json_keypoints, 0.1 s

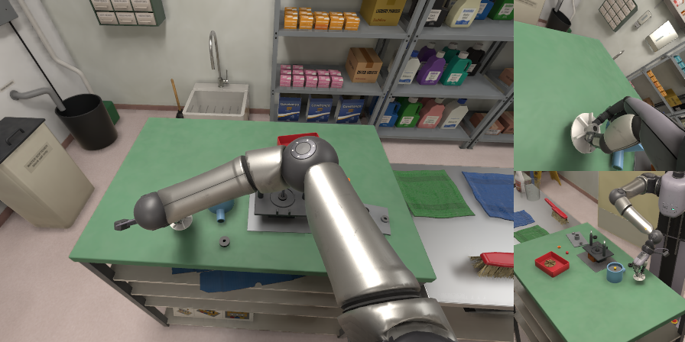R 529 26 50, 0 0 -100, 93 -37 0, 4, tips 13 28 104, 14 51 105, 6 37 53, -8 35 48. Base. Head -22 48. Camera 125 -30 622, 62 -25 -74, -38 -93 0
{"arm": {"points": [528.8, 26.0, 170.1, 517.4, 30.1, 50.1, 539.9, 21.2, 50.1], "thumb": [12.7, 27.6, 104.3], "index": [13.6, 51.4, 105.0], "middle": [5.9, 37.5, 53.2], "ring": [-8.2, 34.6, 47.8]}, "base": [0.0, 0.0, 0.000], "head": [-0.385, 0.837]}

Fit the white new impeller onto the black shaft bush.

{"arm": {"points": [522.2, -8.1, 222.7, 512.5, -5.3, 102.8, 531.5, -11.5, 102.7], "thumb": [13.7, 38.7, 100.9], "index": [14.9, 41.4, 101.6], "middle": [5.9, 37.6, 53.1], "ring": [-8.1, 34.7, 47.6]}, "base": [-0.1, 0.1, 0.000]}
